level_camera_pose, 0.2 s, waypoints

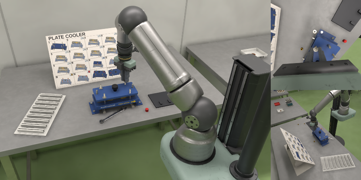R -43 736 1157, 0 100 0, 77 0 -64, 17. Camera 856, 1 57 82, 100 -2 0
R489684539500600500577500436017

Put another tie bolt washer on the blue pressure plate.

R489685539500600500577500436000
